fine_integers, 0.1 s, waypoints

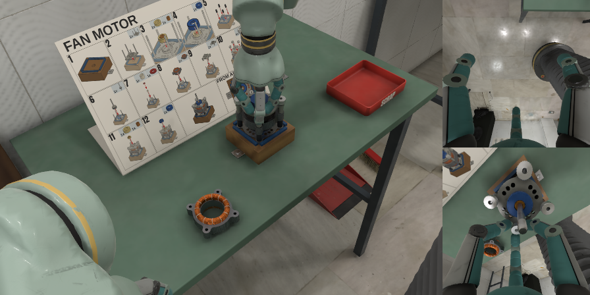R 563 -231 127, 0 0 -100, -99 15 0, 22, tips 0 -18 147, 16 11 147, -17 8 147. L 539 290 231, 0 0 -100, 0 -100 0, 142, tips 0 82 147, 71 -41 147, -71 -41 147. Base. Camera 377 362 676, 29 -63 -72, -93 -35 -7
56314,-23111,12664,-20462,23797,-51,2163,0,-1816,14704,1583,1068,14683,-1739,811,14731,53929,29013,23123,31408,-1,-27,14210,0,8200,14657,7109,-4105,14653,-7109,-4103,14653,0,0,0

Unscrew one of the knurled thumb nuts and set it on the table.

56344,-23100,12654,-10290,29616,-29,1048,0,-1254,14698,1190,665,14684,-1048,620,14732,53976,29062,23078,31410,1,-13,14210,0,8202,14656,7109,-4106,14652,-7110,-4104,14653,-16,15,4
